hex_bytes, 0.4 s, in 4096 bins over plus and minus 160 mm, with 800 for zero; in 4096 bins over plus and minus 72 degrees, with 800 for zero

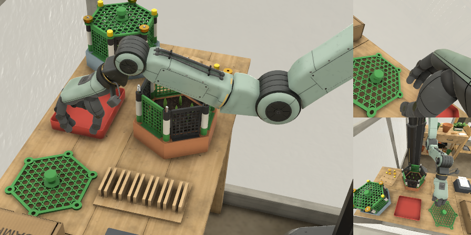R -214 896 965, -4 100 1, -97 -4 22, 41, tips 20 26 148, 31 86 150, 9 86 150, -13 49 80. Camera 1038, 2 67 75, 100 -3 0

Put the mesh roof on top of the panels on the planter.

9F99F79F4800800800A4E800800800800800800800800800800800800
